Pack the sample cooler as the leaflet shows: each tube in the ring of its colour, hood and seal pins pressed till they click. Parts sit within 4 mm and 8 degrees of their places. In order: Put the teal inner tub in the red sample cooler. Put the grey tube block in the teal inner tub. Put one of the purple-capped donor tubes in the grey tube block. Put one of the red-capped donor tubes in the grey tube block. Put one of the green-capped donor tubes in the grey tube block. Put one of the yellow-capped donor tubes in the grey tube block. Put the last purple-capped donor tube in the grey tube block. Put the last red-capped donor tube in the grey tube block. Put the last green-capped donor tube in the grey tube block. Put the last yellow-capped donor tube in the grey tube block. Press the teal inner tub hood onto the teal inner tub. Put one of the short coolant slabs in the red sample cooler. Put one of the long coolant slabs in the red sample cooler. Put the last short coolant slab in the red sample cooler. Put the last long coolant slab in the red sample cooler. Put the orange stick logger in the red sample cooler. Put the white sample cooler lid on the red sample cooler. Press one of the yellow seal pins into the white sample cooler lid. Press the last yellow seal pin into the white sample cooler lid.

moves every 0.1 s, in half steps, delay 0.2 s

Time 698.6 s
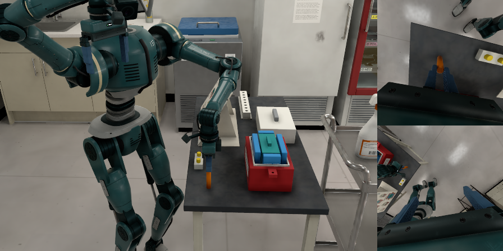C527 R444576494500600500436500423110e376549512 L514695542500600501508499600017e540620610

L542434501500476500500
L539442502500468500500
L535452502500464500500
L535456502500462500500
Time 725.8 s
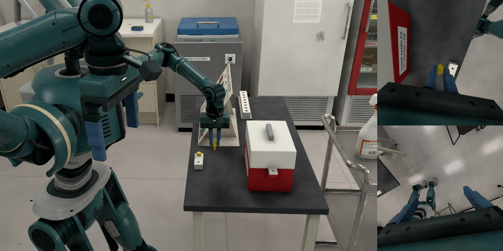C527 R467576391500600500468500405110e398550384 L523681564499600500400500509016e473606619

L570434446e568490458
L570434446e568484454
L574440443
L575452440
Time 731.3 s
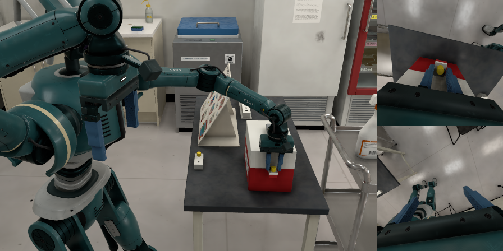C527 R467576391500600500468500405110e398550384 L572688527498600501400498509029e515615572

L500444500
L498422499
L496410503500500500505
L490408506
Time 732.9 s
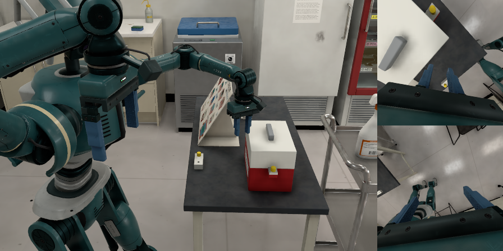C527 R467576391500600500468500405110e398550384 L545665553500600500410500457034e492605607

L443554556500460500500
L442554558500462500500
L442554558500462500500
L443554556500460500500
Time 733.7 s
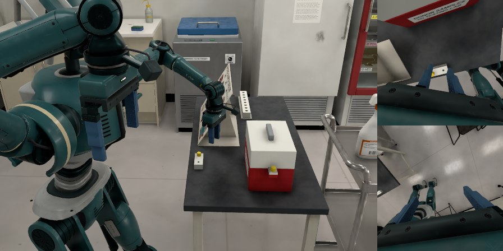C527 R467576391500600500468500405110e398550384 L520686577500600500448500415034e466604622

L451554549501484498500e464490509
L469548531500492500500
L486532515
L496516504
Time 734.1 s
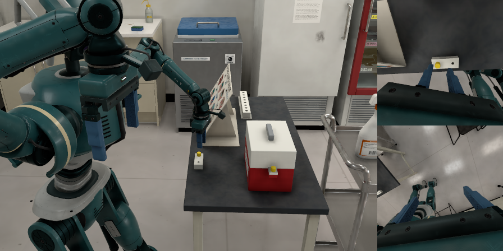C527 R467576391500600500468500405110e398550384 L509698589500600500465500406034e455602624

L499504502
hold
hold
hold
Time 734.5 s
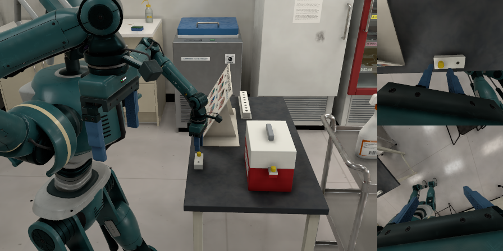C527 R467576391500600500468500405110e398550384 L507702591500600500466500406034e456602624

L499516497
L499532497499500502500
L498538499
L500532500
L498520499
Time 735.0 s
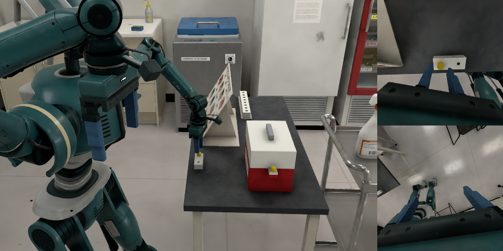C527 R467576391500600500468500405110e398550384 L507705591499600500467499406034e458603624

hold
hold
hold
hold
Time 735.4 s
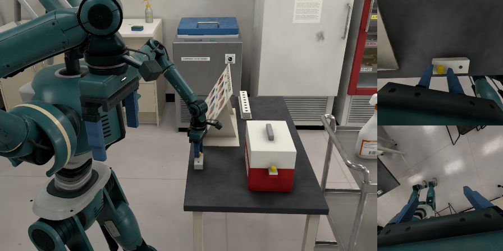C527 R467576391500600500468500405110e398550384 L506710591499600500467499406034e461604623

L500500500500500500466
hold
hold
hold
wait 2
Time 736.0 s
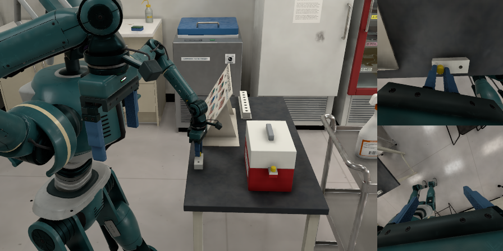C527 R467576391500600500468500405110e398550384 L506710591499600500467499406017e461604623

L500490500
L500472500
L504452500
L511436501
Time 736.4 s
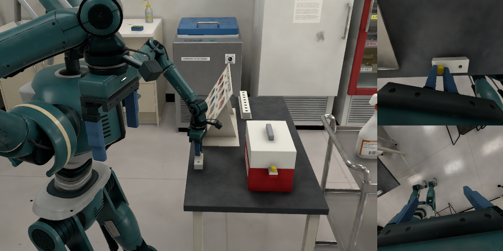C527 R467576391500600500468500405110e398550384 L506708591499600499466499406016e460604623

L527430505500492500500
L550432507500480500500
L563438509500472500500
L559446507499466502500
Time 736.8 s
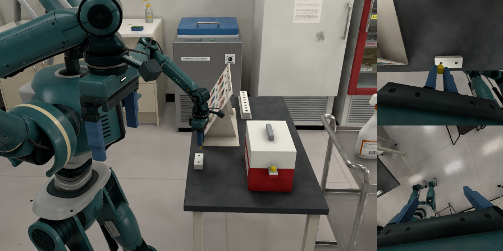C527 R467576391500600500468500405110e398550384 L510695591500600499470499405016e454602624

L552454508500462500500
L549456509500460500500
L550456507500462500500
L550456507500462500500
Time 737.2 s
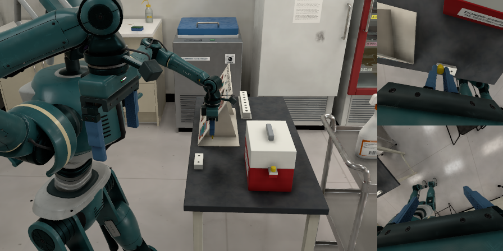C527 R467576391500600500468500405110e398550384 L522684593499600499495499400016e458603624

L550456507501462498500
L547456508501462498500
L547458508500462500500
L548458506500462500500
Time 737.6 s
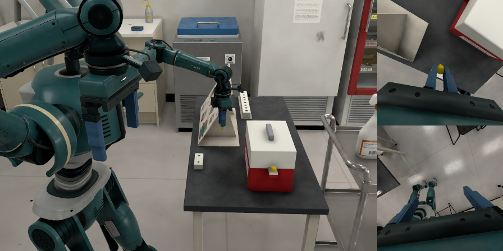C527 R467576391500600500468500405110e398550384 L533675594500600499522499403016e464604622

L550456507503462499500
L550456507503462499500
L550460507500462500500
L547468508500462500500
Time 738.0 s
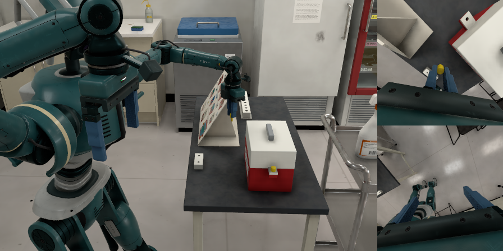C527 R467576391500600500468500405110e398550384 L543666596500600500548500413016e470604620

L547474508500462500500
L550480507501462498500
Re500500500 L550486507501462498500e541492476
L550488507501462498500
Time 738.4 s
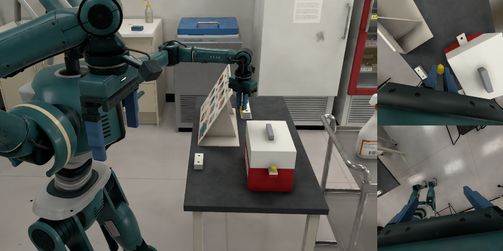C527 R467576391500600500468500405110e398550384 L553659597500600500571500429016e479605616

L550490507500462500500
L547498508500464500500
L554508509500464500500
L562518511503466499500
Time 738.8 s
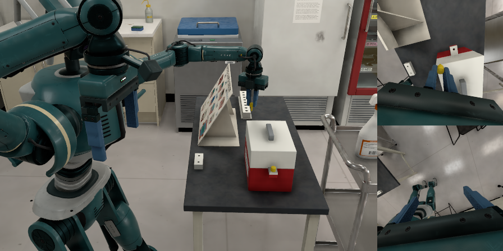C527 R467576391500600500468500405110e398550384 L564657599500600500587500451016e488603611

L558536509503474499500
L542556506501486498500
L522570505
L510576503
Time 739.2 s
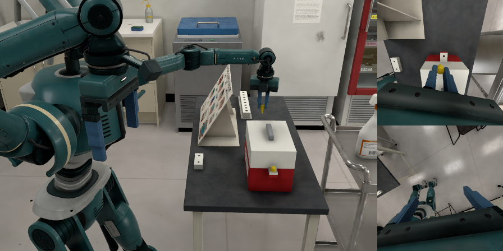C527 R467576391500600500468500405110e398550384 L576662601500600500596500471016e499604601

L504570502
L500556500
L500534500
L500514500
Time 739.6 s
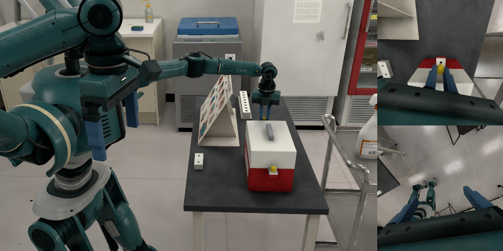C527 R467576391500600500468500405110e398550384 L578677601500600500596500472016e503610596

hold
L500500500
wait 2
L503508495501500503500
L504518488
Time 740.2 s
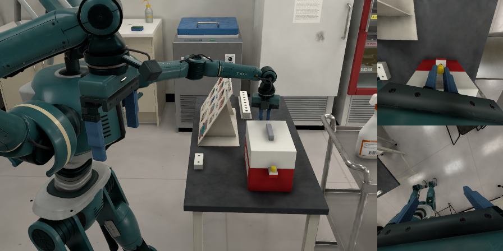C527 R467576391500600500468500405110e398550384 L578680601500600500596500472016e503612595

L503524490
L501522498502500501500
L500514500
hold
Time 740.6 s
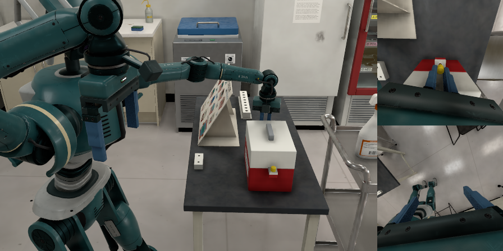C527 R467576391500600500468500405110e398550384 L578684600499600501596501472016e505614593

hold
L500514500
L500522500
L500528500
L500528500
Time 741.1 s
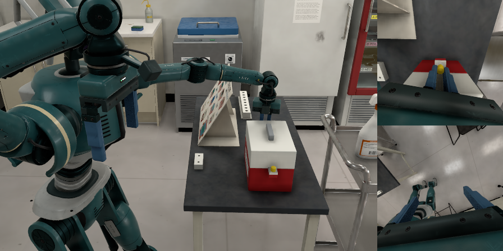C527 R467576391500600500468500405110e398550384 L578685600499600501596501472016e505614592

L500534500
L500540500
L500532500
hold
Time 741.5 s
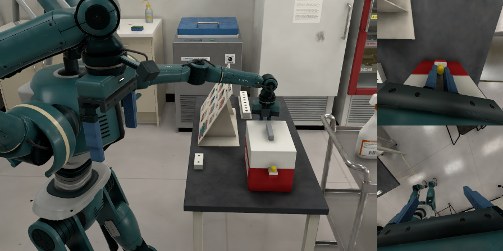C527 R467576390500600500468500405110e398550384 L578688600499600501596501472016e506616591

hold
hold
hold
L501518498
